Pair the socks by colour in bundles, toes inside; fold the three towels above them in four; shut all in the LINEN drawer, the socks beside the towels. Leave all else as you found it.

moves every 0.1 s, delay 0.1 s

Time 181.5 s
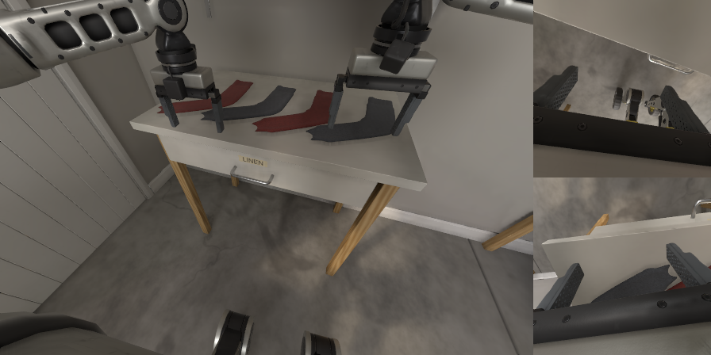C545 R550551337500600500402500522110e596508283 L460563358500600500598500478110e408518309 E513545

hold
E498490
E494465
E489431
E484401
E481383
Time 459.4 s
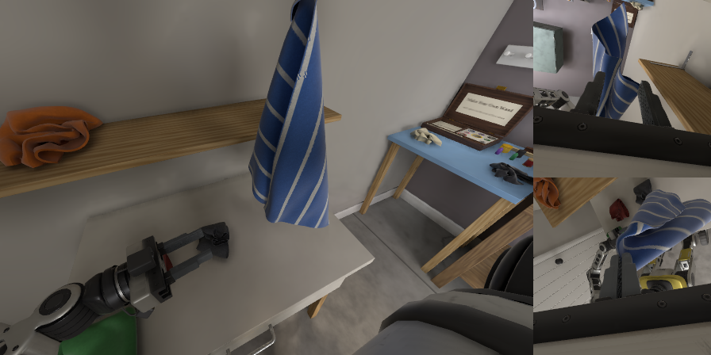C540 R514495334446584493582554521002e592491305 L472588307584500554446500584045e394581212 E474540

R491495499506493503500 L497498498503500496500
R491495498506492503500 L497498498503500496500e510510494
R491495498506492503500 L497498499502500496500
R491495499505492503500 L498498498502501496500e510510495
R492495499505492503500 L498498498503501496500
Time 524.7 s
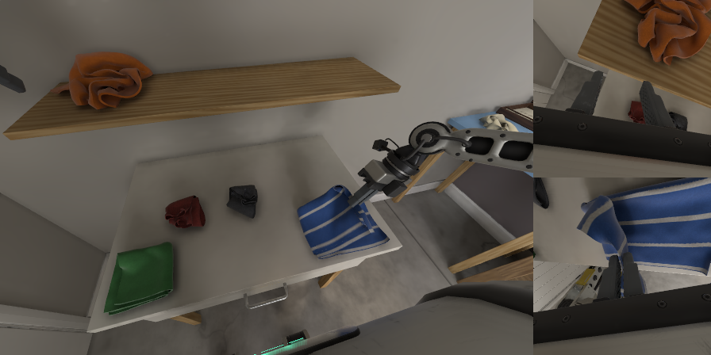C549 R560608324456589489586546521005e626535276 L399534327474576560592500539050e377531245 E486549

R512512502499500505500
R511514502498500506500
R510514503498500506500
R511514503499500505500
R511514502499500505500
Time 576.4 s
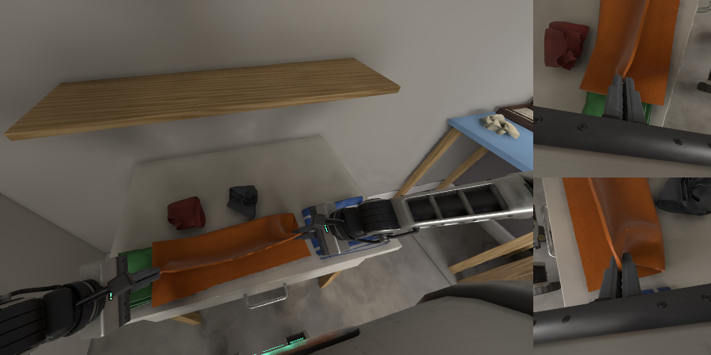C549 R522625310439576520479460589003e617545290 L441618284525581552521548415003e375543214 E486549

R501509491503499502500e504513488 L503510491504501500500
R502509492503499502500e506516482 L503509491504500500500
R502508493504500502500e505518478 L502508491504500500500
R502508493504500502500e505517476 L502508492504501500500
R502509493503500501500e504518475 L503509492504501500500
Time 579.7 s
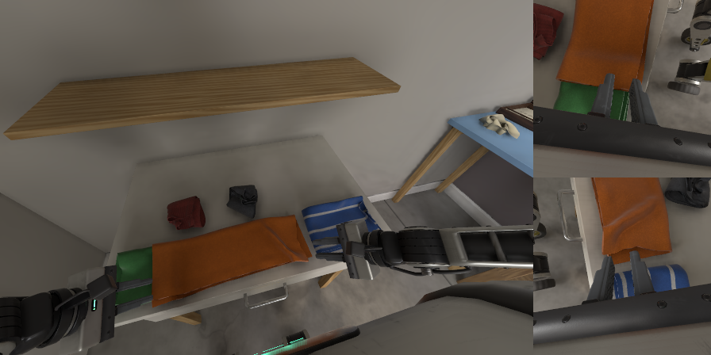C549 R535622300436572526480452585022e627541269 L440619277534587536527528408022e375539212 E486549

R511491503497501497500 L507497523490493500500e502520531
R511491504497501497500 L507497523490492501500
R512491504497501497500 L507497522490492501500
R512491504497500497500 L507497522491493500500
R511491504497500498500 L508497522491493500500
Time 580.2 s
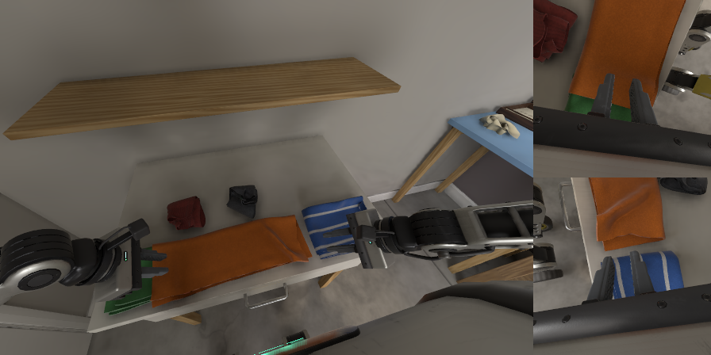C549 R541617302441578523479458588022e627529272 L444617290529593523540510409022e377551229 E486549

R510492504497501498500 L507497521491493500500
R507495502498501498500 L504498513495496500500
hold
L500500500
L500500500500500500500
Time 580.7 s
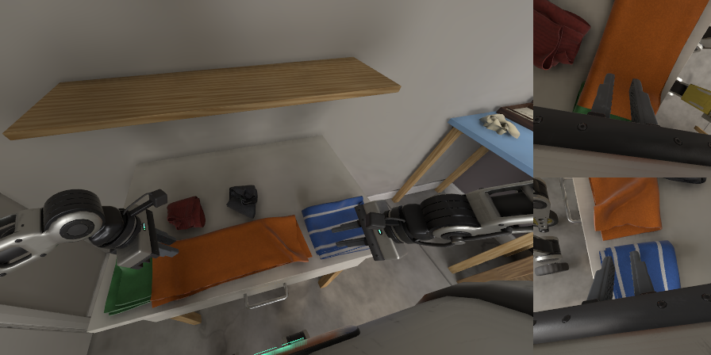C549 R546614304444580520478463590022e625520275 L446616298527595514548500412022e380556240 E486549

R500500501
hold
hold
hold
Le498493503
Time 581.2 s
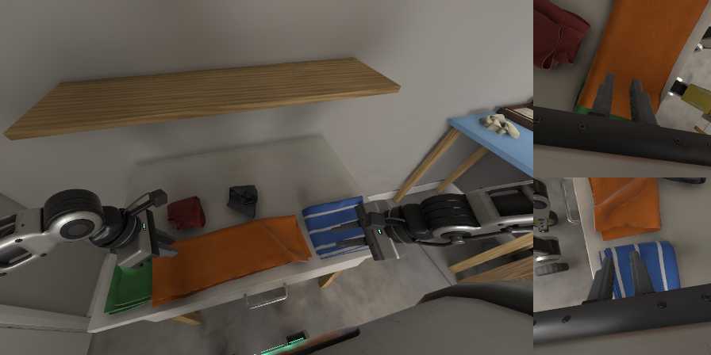C549 R545614304444580520478463590022e625520275 L446616298527595514548500412022e380556240 E486549

Le497487506
Le497486506
Le498487506
R501500500 L503500501500498500533e500489509
R507499502 L513500503498493502500
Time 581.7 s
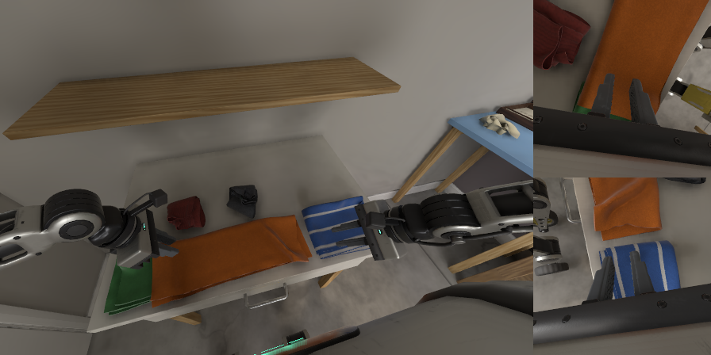C549 R545613304444580520478463590022e625519275 L446616298527595515548500412022e379550243 E486549

R514498504499500499500 L524500505496488503500
R516498505 L529500507495486504500
R515498505499500499500 L528500507495486504500
R515497504498500499500 L528500506496485504500
R515497504 L528500506496485504500
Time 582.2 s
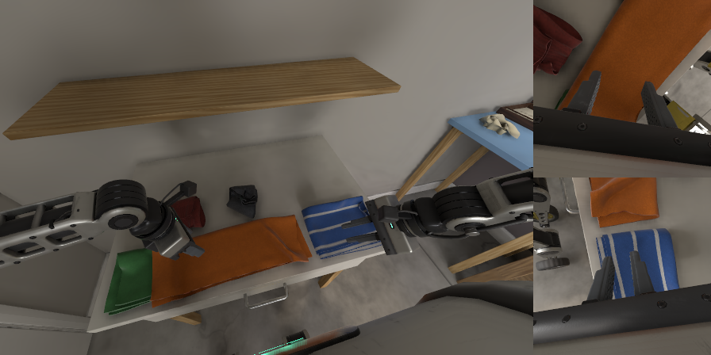C549 R553612306445582519478465591022e622510278 L460616301518598512567497426055e386554258 E486549

R515498505499500499500 L528500506495486503500
R516498505 L528500506495486503500
R515497504499500499500e490486506 L529500506496485504500
R515498504 L529500506496485504500
R516498504499500499500 L528500505495486504500e533503524
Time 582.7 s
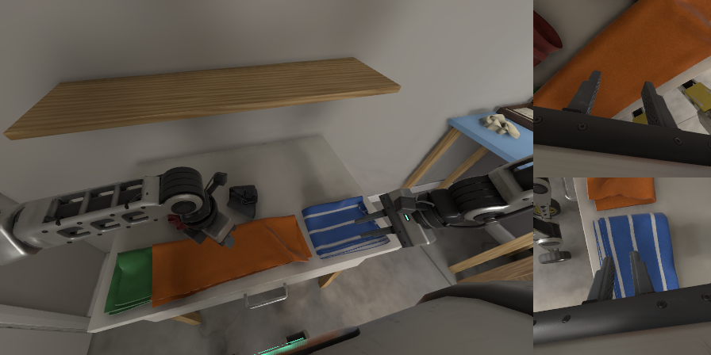C549 R561611309447583517477467592022e615500284 L476616305507599508585498448055e402560274 E486549

R516498505498500499500 L528500505495486503500e533499523
R515498505 L528499506496486503500e533498521
R514498505499501499500 L529500506496486504500e534501517
R511498503 L528502506498486503500e534503513
R508499502499500499500 L528504506500486502500
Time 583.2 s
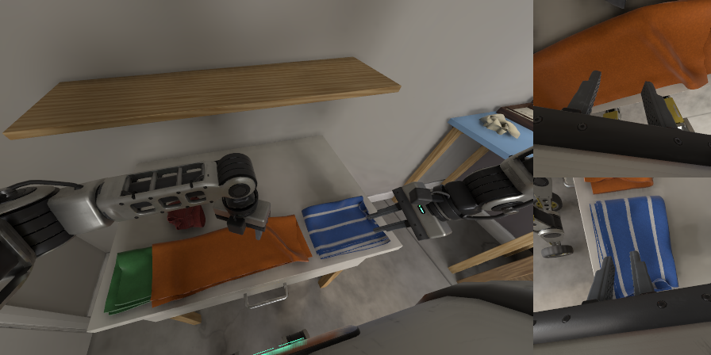C549 R570610311448584515478469593022e609494288 L492616308499600500596501473055e421561286 E486549

R507500501 L527506506500486502500
R506500502500500499500 L527506506500486503500
R507501501 L527506506500486503500
R507501501499500499500 L527505507501485502500
R506500501499500498500 L527505507501485502500
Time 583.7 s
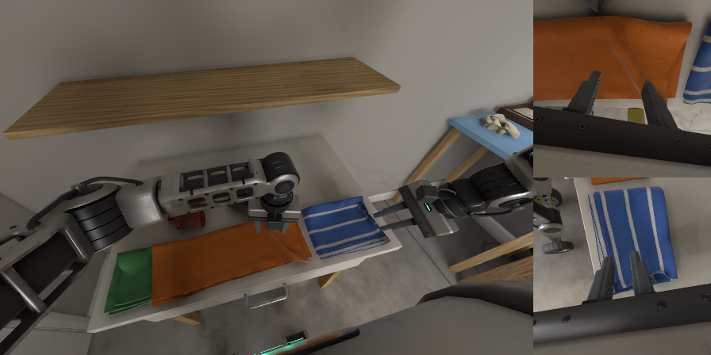C549 R573610312449585515477471593022e607493289 L507619311494600499600506501055e439563290 E486549

R506500502 L527506506500486503500
R507500502499501499500 L528506506500486503500
R507500502 L526507505501487502500
R504500501 L517513504
R503500500 L508518502
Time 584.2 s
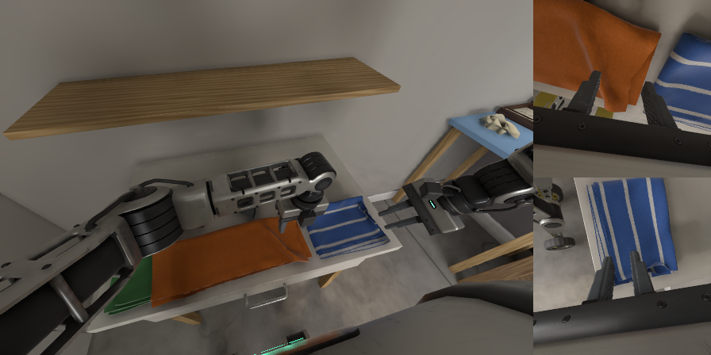C549 R577610313451586514477473593022e605492291 L521623314490599497596511527055e459564289 E486549

R503500501 L504520501500500500500
R502500501 L504519501
L503512501
hold
hold
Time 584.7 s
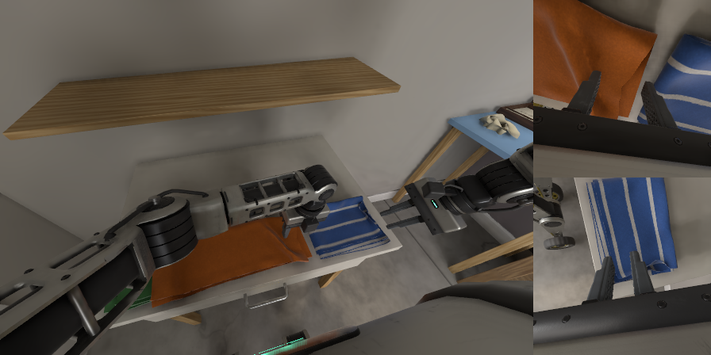C549 R578610313451586513477473593022e605492291 L523632315489599497596511527055e464567286 E486549

hold
L500502500
L501504500500500499500
L501506500
L500506501
L501505500e501497501
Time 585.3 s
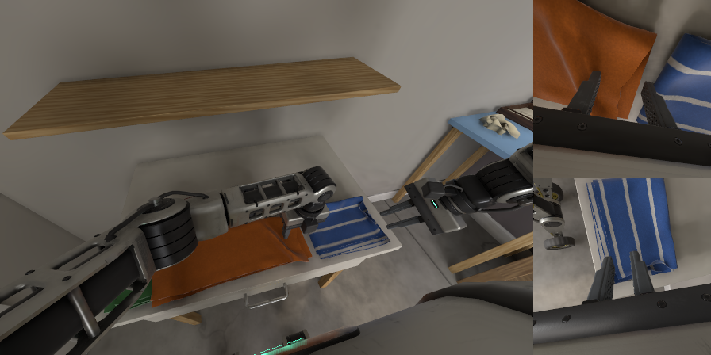C549 R578610313451586514477473593022e605492291 L523633315490599497596510527055e465567286 E486549

L501505500e501495502
Le500497501
hold
hold
L500501500
hold
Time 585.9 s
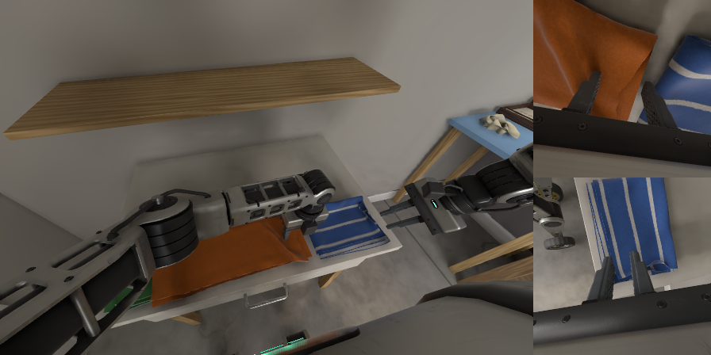C549 R578610313451586514477473593022e605492291 L524635315490599497596510527055e465566286 E486549

L500502499
L500502499
L500502500
hold
L500501500
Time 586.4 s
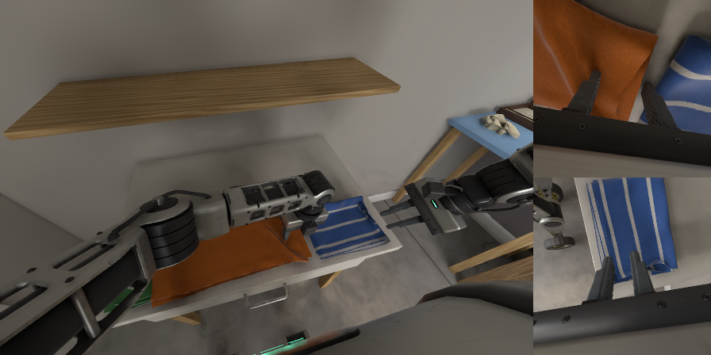C549 R578610313451586514477473593022e605492291 L524636315490599497596510527055e465567286 E486549

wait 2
L499501500500500499493
hold
L499502499500500499493
L499502499
L498502500501500499493
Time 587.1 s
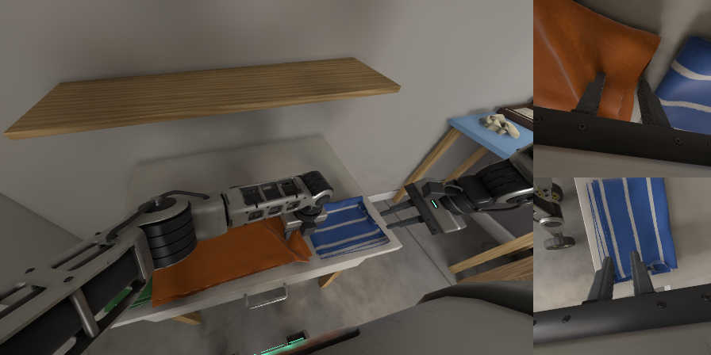C549 R578610313451586514477473593022e605492291 L523636315491600497596509527044e465567286 E486549

L498502500
L498502500500499499493
hold
L498503500500500499493
hold
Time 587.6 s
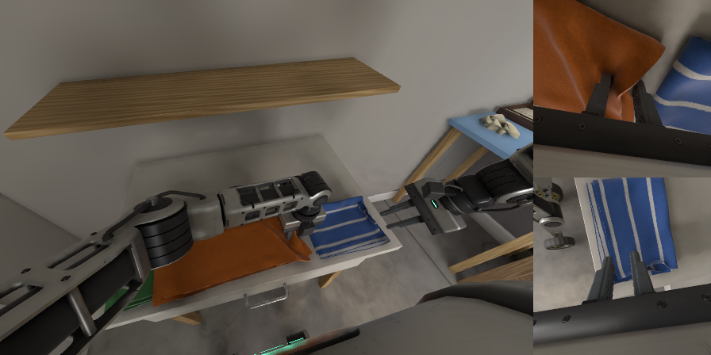C549 R578610313451586514477473593022e605492291 L523636315492600498596508527024e463567286 E486549

L498503500500500499493
L497503499
L497504499500500500493
L497504500500500500500
L497504500
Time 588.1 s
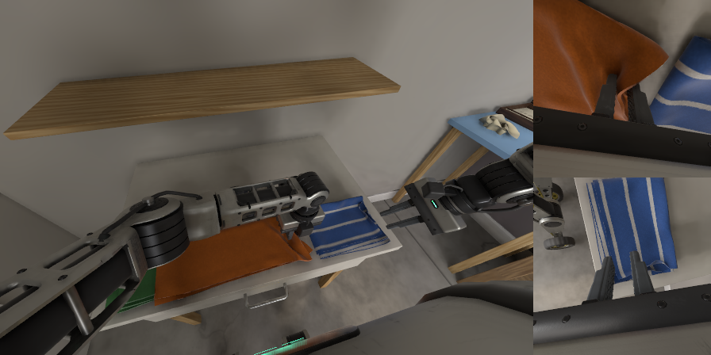C549 R578610313451586514477473593022e605492291 L522636315493600498596507527016e461568286 E486549

L497504499
L497504499500499500494
hold
L497504500500500500504
hold
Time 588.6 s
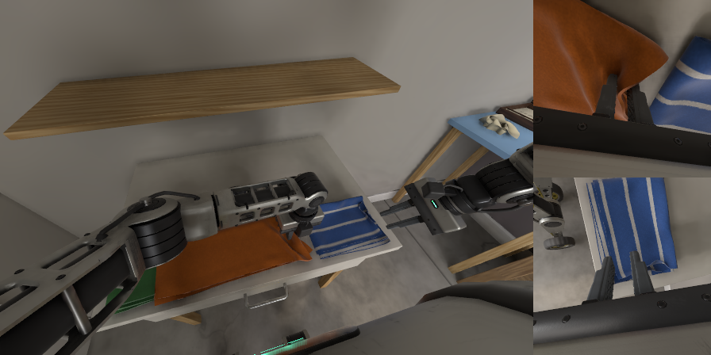C549 R578610313451586514477473593022e605492291 L522636314494600499596506527015e460568286 E486549

hold
L497505500499500501504
hold
hold
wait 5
L491498498500499502490
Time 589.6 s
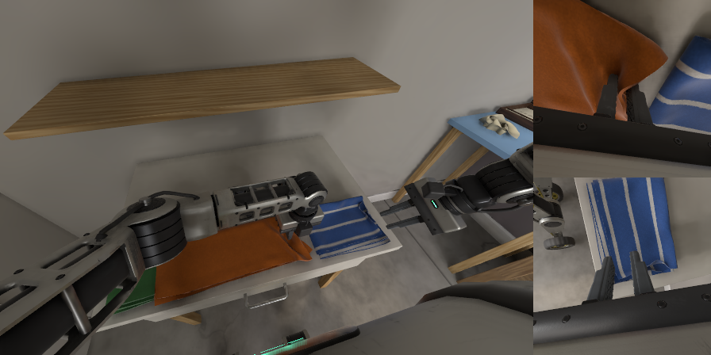C549 R578610313451586514477473593022e605492291 L522636314494600498596506526014e460568287 E486549

L484490496
L482486496499500502500
L484483496499500502500
L485483496499500502500
L484483496499500502500
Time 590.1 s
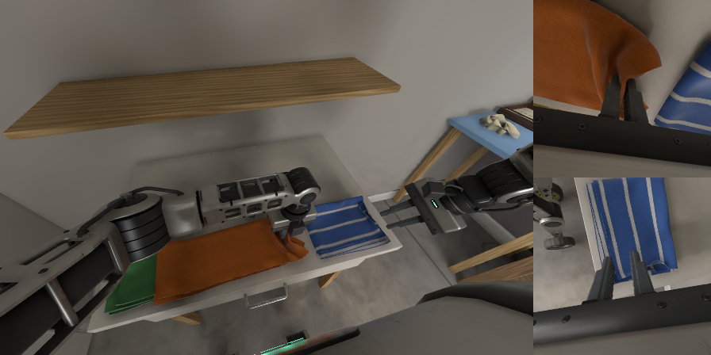C549 R578610313451586514477473593022e605492291 L515630313492600498596509527007e453567288 E486549

L484483496500500501500
L484483496501500499500
L484484495501500497500e476493502
L483484495500500497500
L484483496500500497500
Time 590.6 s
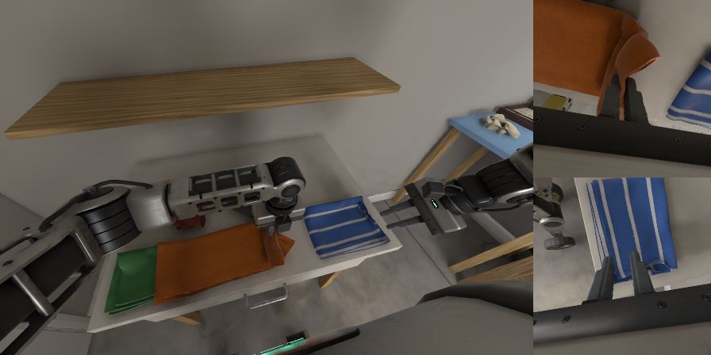C549 R578610313451586514477473593022e605492291 L506621310493600499596507527007e441564289 E486549

L484483495500500497500
L484484495501500497500
L484484496501500497500
L484486496501500497500
L484488495501500496500
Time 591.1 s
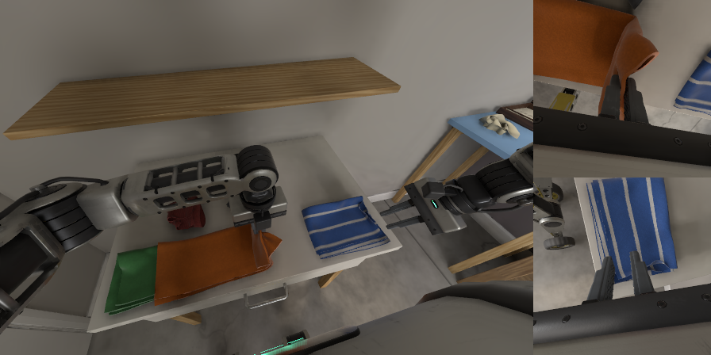C549 R578610313451586514477473593022e605492291 L497611308499600500596501527007e428561288 E486549

L484489495501500496500
L484489496501500495500
L484489496501500495500
L485489495501500496500
L485489495501500496500
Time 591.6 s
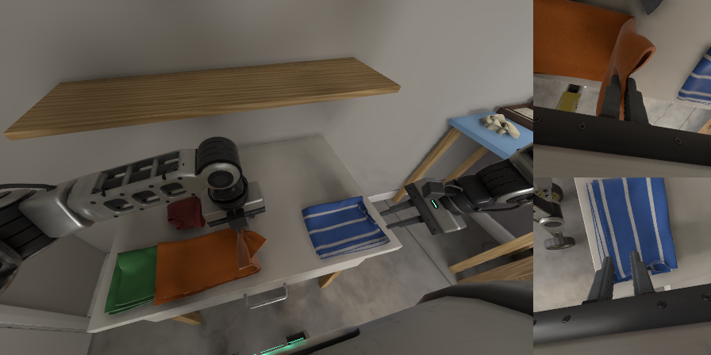C549 R578610313451586514477473593022e605492291 L488605305507600503596492527007e415560283 E486549

L484490496501500495500
L483495495501500495500
L483499495501500496500
L483501495501500496500
L482501495501500495500
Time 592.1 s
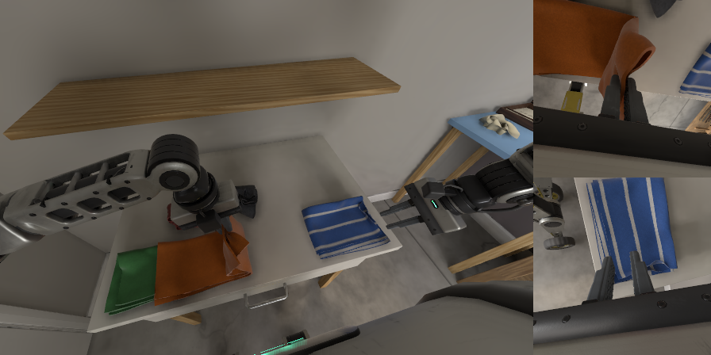C549 R578610313451586514477473593022e605492291 L479601302515599505595484527007e404559276 E486549

L482501495501500495500
L483502495501500495500
L483502496501500495500
L484501496502500496500
L490500497501500497500
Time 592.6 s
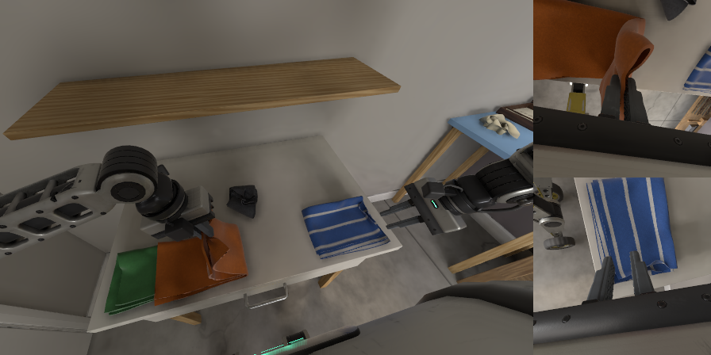C549 R578610313451586514477473593022e605492291 L469602300524597507593475526007e392559264 E486549

L497500499
hold
hold
hold
hold
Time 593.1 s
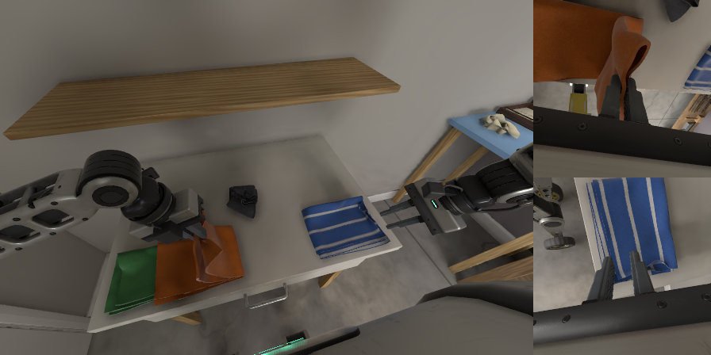C549 R578610313451586514477473593022e605492291 L466602299526596507593473526007e390559260 E486549

hold
hold
hold
hold
hold
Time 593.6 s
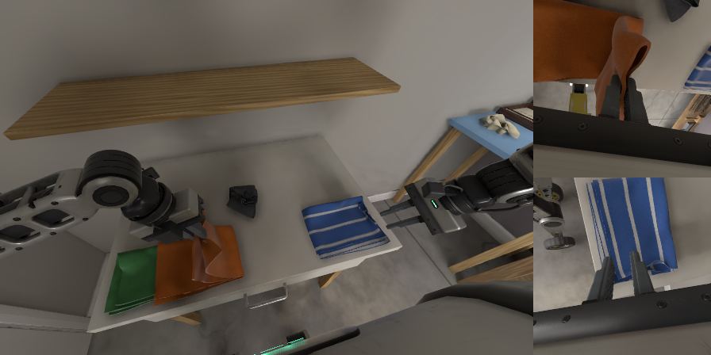C549 R578610313451586514477473593022e605492291 L466602299526596507593473526007e390559260 E486549

hold
hold
hold
hold
hold
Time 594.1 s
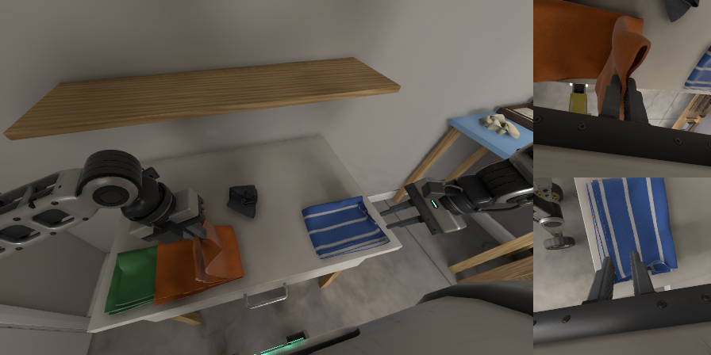C549 R578610313451586514477473593022e605492291 L466602299526596507593473526007e390559260 E486549

L495504498501500497500
L489507497502499495500
L487508497502499494500
L488508497502500494500
L488508496502500495500
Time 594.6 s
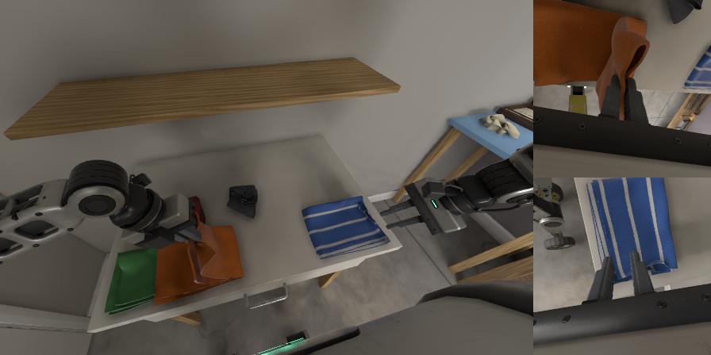C549 R578610313451586514477473593022e605492291 L463604298531595509591467526007e386559253 E486549

L487508496502500495500
L487508496501499494500
L488508497501499494500
L488508497502500494500
L487509497502500495500
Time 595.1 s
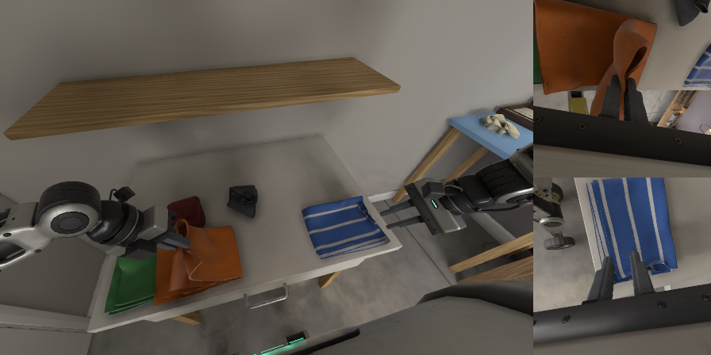C549 R578610313451586514477473593022e605492291 L456609296541591512587458526007e380557240 E486549

L488509497502499495500
L490510497502500494500
L491510497501500494500
L491510497501500494500
L491510497502500494500
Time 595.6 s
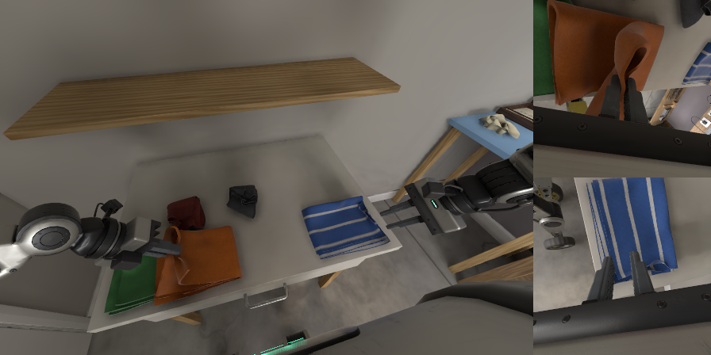C549 R578610313451586514477473593022e605492291 L450614294549586515582448525007e378554231 E486549

L491511497502500494500
L490510497502500494500
L490510497502500495500
L491511497501500495500
L492513497501500495500
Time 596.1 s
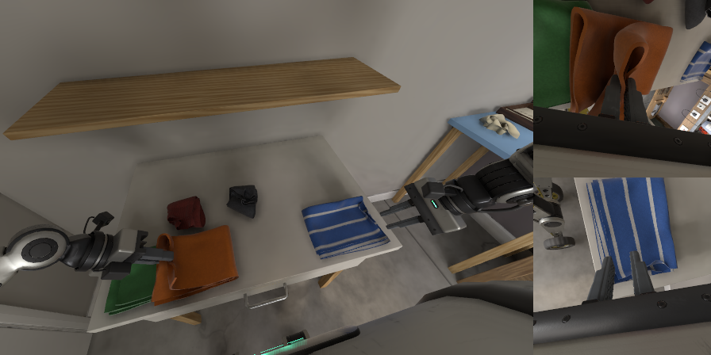C549 R578610313451586514477473593022e605492291 L444620293558579518576439522007e377552225 E486549

L491513497502500495500
L491512497501500496500
L494507499
L499502500500500499500
hold
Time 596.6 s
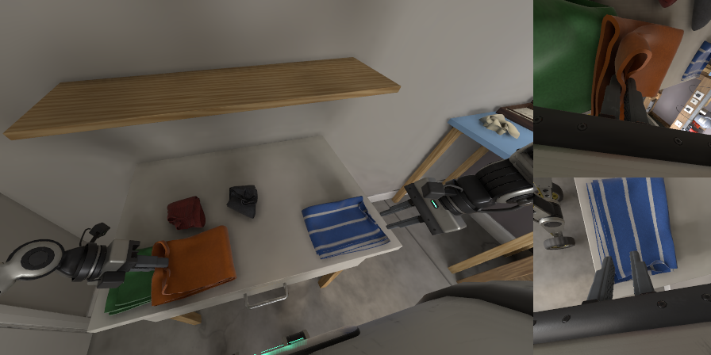C549 R578610313451586514477473593022e605492291 L440626291564575519572434521007e377553222 E486549

hold
L500500500500500500526
hold
hold
hold
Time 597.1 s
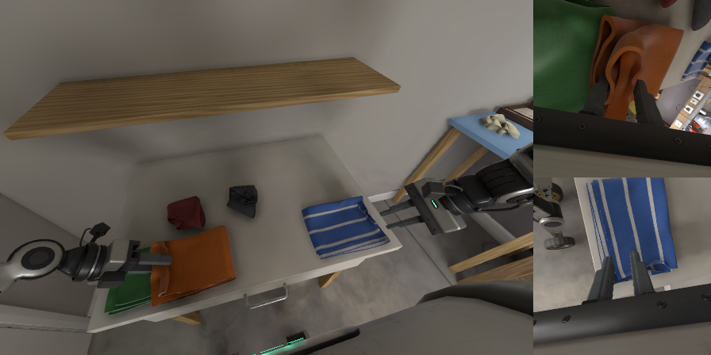C549 R578610313451586514477473593022e605492291 L440626291564575519572434521033e377553222 E486549

hold
hold
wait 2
L495498498
L491497497
L489496497
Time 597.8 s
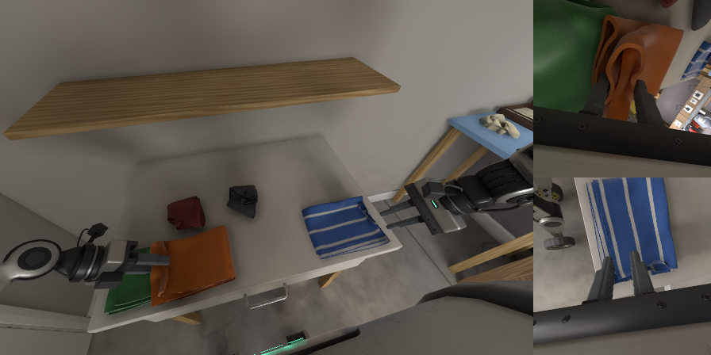C549 R578610313451586514477473593022e605492291 L438625291564575519572434521033e377553222 E486549

L489496497
L489496497
L489497496
L489497496500500499500
L489495497500500500500
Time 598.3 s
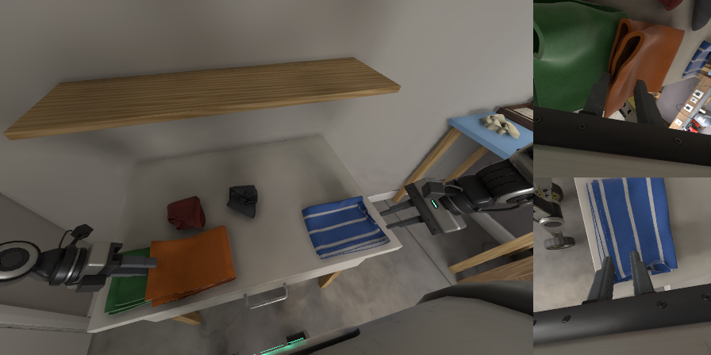C549 R578610313451586514477473593022e605492291 L432623289564575519571433522033e376549219 E486549

L489489497500500503500
L489482497499500505500
L488480496498500506500
L488481496498500506500
L493488498499500504500
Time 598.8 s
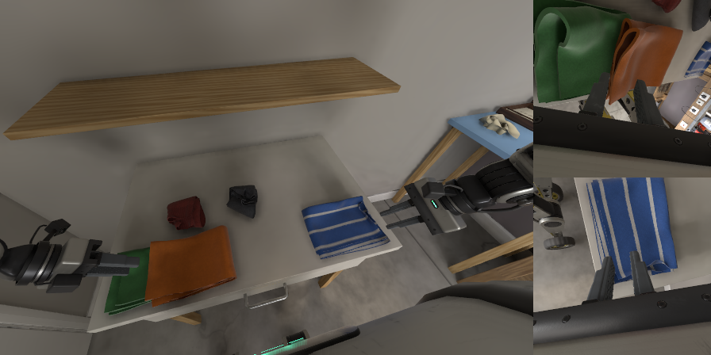C549 R578610313451586514477473593022e605492291 L426615287558579518576439523033e375542215 E486549

hold
hold
hold
Re496499504
Re491498509
Re487498512
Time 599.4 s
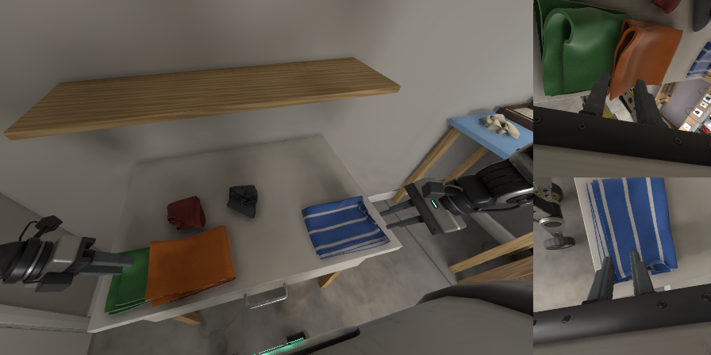C549 R578610313451586514477473593022e604492292 L425613287556581518578441523033e375540214 E486549

Re485498514
R495500502499503500540
R482501506498509500540
R471502509498515500540
R467502511497517501540
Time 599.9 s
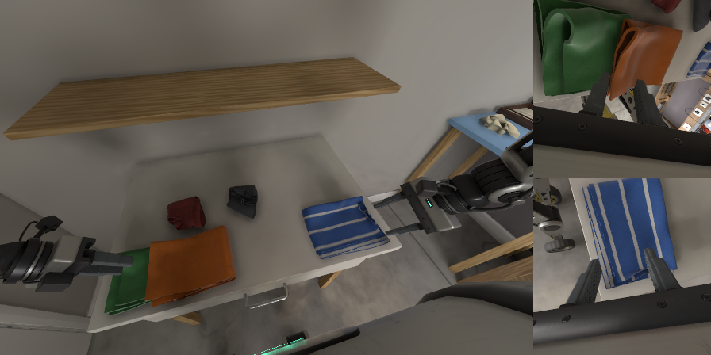C549 R574610314452586515483474595062e600491296 L425613287556581518578441523033e375540214 E486549

R470502510497516501540
R475502507498514501512
R478501505498511501500
R478501505498510501500
R476502508498511500500
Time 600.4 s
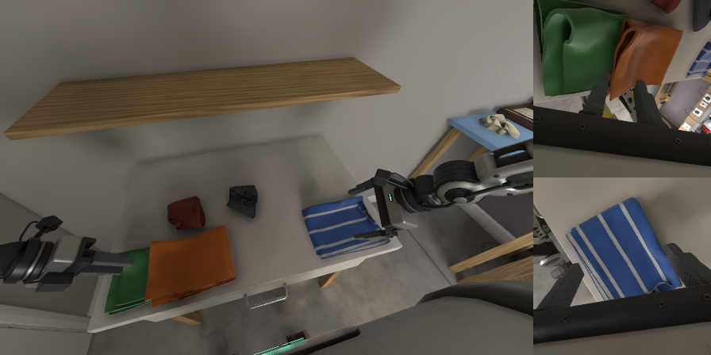C549 R559611319456587524511479597109e620507280 L425613287556581518577441523033e374540214 E486549

R475502509498513500500
R474502510497515500500e505586482
R472503510497516500500e492594486
R469503509497517500500e477585498
R467503509497517500500
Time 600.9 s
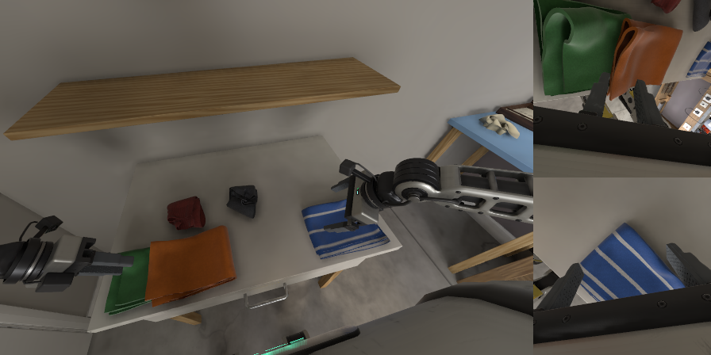C549 R544612324462588530536484592109e625549270 L425613287556581518578441523033e374540214 E486549

R467502509497517501500
R468503509497517501500
R468503510497517501500
R467503510497517501500
R467502509497517500500
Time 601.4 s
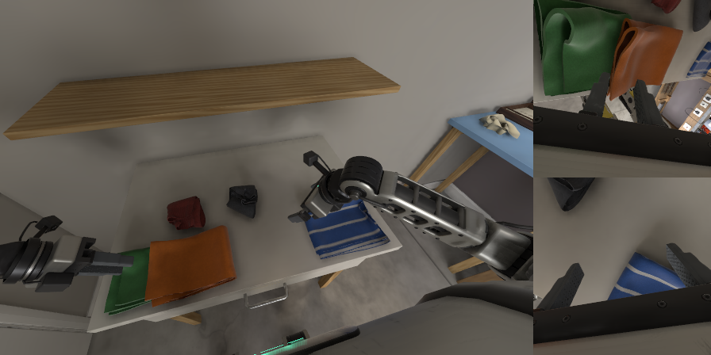C549 R526613329472589536564490576109e604580277 L425613287556581518578441523033e375540214 E486549

R468502508497517500500
R468502509497517501500e460510521
R468502509497517501500e466500527
R468502509497517501500e467496528
R468502508497516501500e466494525
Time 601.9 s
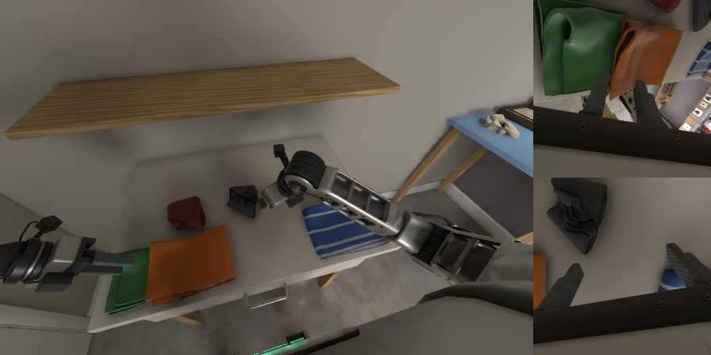C549 R508615335483591538586495551109e580589289 L425613287556581518578441523033e375540214 E486549

R468502508496516501500e466491524
R468502509496517501500e465489522
R468502509497517501500e465487520
R467502508497517501500e465485518
R475502506498513501500e473487513
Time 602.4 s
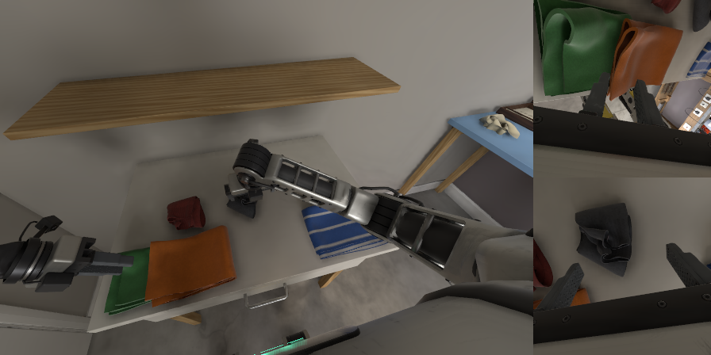C549 R490616340494593535598498522109e561584302 L425613287556581518578441523033e375540214 E486549

R489500503
R498500500500501501500 L500500500
hold
R500500500
R500504504500499500500
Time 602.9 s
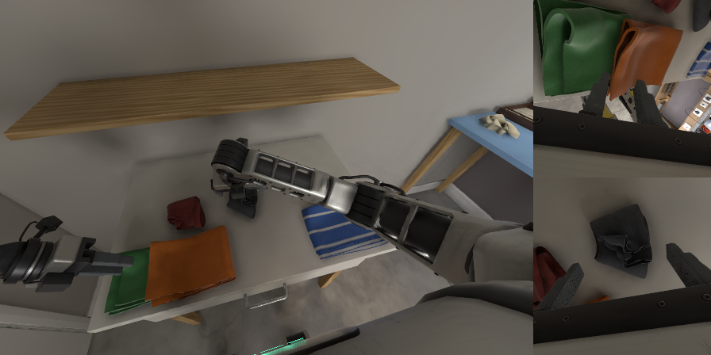C549 R484616341497594534600499510109e553581305 L425614287556581518578441523033e375540214 E486549

R500513509500497500500e505494506
R499519512500495501500e507491509
R499520514500495501500e506491508
R499519511e503494505
R499517508
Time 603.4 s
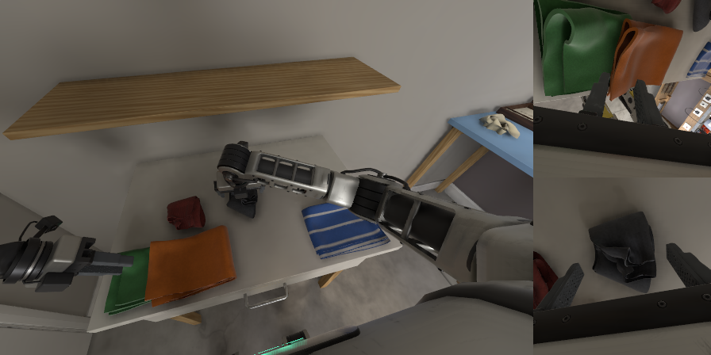C549 R483623346495594534599500516109e556577308 L425613287556581517577441523033e375540214 E486549

R499516506500499500500
R499516505
R499516505
R499515506
R499512504
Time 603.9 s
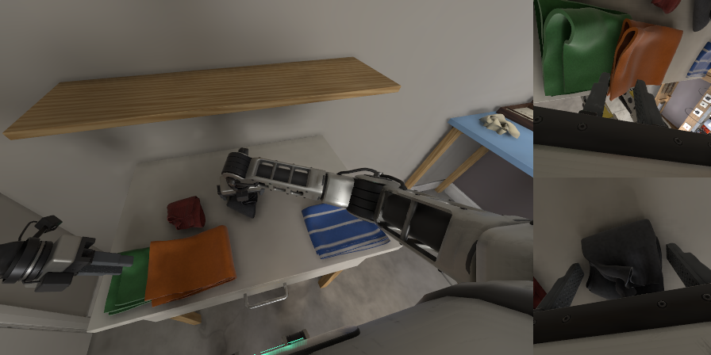C549 R483633350494594534599500517109e554578308 L425613287556581518578441523033e375540214 E486549

hold
hold
hold
R500500501
hold
